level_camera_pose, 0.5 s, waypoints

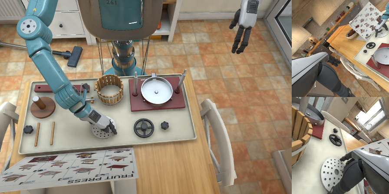R -126 840 307, 1 100 -1, 88 -1 -48, 62, tips 11 -10 123, 22 102 125, 5 33 91. L 351 531 545, 0 100 0, 8 0 100, 96, tips 15 12 123, 21 -106 124, 4 -106 125. Base. Camera 860, 6 88 48, 100 -6 0
R468710327501600499588499452062t500500500i500500500m500500500 L588633386500600500508500600096t500500500i500500500m500500500 B500500500

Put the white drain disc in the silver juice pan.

R468707327501600499588499452057t498505501i500497501
